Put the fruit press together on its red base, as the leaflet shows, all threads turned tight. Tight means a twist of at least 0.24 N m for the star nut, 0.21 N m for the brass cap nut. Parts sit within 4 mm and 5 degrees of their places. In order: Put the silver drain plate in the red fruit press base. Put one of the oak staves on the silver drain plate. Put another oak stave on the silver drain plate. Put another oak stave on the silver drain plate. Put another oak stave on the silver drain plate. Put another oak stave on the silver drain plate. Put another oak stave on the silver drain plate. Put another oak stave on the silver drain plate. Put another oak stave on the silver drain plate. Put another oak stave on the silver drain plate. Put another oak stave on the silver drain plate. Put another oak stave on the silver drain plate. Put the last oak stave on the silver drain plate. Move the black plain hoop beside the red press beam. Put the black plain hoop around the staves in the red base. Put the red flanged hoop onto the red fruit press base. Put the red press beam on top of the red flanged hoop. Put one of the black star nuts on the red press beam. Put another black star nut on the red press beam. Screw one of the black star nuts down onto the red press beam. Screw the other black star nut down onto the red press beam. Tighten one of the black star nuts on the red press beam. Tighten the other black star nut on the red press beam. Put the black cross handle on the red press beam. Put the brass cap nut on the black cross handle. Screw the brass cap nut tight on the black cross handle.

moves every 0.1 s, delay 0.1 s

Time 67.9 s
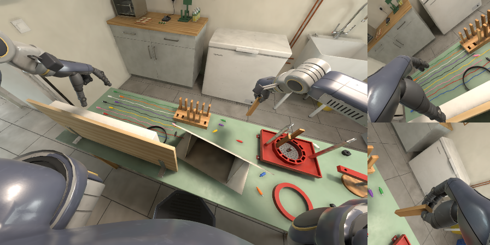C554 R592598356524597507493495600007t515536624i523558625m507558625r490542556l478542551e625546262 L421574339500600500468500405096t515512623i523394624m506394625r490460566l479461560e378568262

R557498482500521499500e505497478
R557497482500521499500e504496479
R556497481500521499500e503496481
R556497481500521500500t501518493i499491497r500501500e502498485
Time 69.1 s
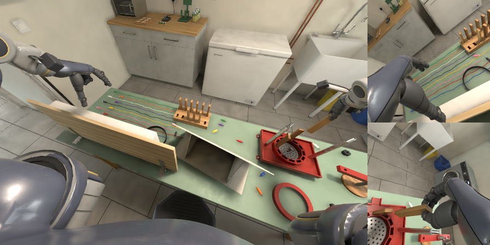C554 R662605334520597484574496567007t515536624i524558625m507558625r490543556l478542551e629546245 L421574339500600500468500405096t515512623i523394624m506394625r490460566l479461560e378569262

R503554498e502529505
R498544499e501524505
R498531499e500515506
R498515499e500509503 Le500503502
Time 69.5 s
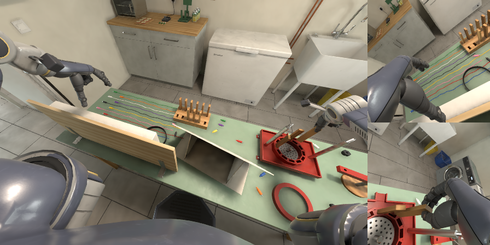C554 R663626333520597483575496566007t515536624i524558625m507558625r490543556l478542551e630557246 L421574339500600500468500405096t515512623i523394624m506394625r490460566l479461560e377568262

R499502500
hold
hold
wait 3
R499499499
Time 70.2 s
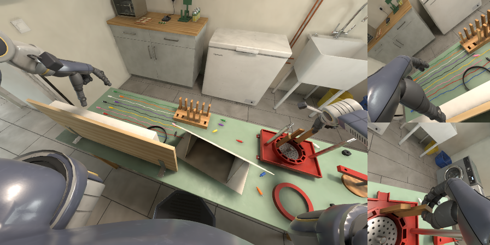C554 R663628333520597484575495566007t515536624i524558625m507558625r490543556l478542551e630559247 L421574339500600500468500405096t515512623i523394624m506394625r490460566l479461560e378569262

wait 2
R498500499501503500500
R497501498502504500500
R498504499501503500500
R500507499
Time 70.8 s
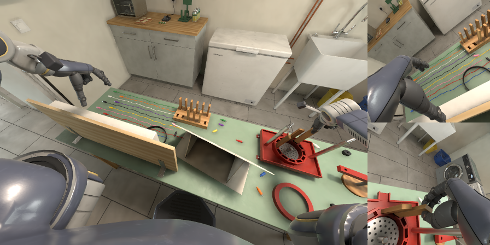C554 R663628333520597484577495563007t515536624i524558625m507558625r490543556l478542551e630560247 L421574339500600500468500405096t515512623i523394624m506394625r490460566l479461560e378569262

R499509499
R499511499
R500513499
R500512499
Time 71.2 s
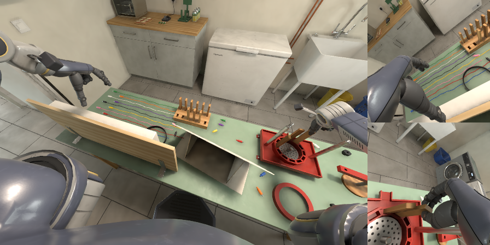C554 R662632333519597484578495562007t515536624i524558625m507558625r490543556l478542551e629562248 L421574339500600500468500405096t515512623i523394624m506394625r490460566l479461560e378569262

R499507499
hold
hold
Rt502513496i498493498m499493497
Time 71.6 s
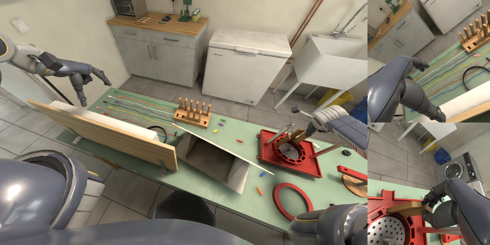C554 R662636333520597484578495562007t515536624i524558625m507558625r490543556l478542551e629565248 L421574339500600500468500405096t515512623i523394624m506394625r490460566l479461560e378569262

R500500499t500504499i499498499m500498499
Rt500499500i500501500m500501500
Rt500498500i501502500m500502500
Rt500497500i500503500m500503500
Rt500496500i500504500m500504500
R500499499i500504500r500499502l500498504
